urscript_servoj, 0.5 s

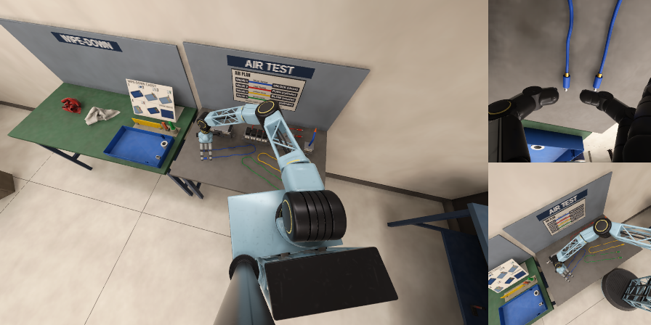R joints 5 103 64 66 -82 54 -121, 735 398 69, -7 18 -98, -100 -2 7, 31, tips 0 -28 158, 30 123 158, 0 26 160, -30 123 159. Torso joints 902. Camera 3 196 1183, 45 -6 -89, -13 -99 0
servoj([0.0787, 1.7967, 1.1229, 1.1497, -1.4341, 0.9496, -2.1164])
rq_move(203)
set_thumb([0.000, -0.028, 0.158])
set_index([0.030, 0.123, 0.158])
set_middle([0.000, 0.026, 0.160])
set_ring([-0.030, 0.123, 0.159])
set_torso([0.902])

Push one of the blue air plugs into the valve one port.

servoj([0.0752, 1.8071, 1.1326, 1.1336, -1.4370, 0.9313, -2.1258])
rq_move(204)
set_index([0.030, 0.125, 0.157])
set_ring([-0.030, 0.126, 0.156])
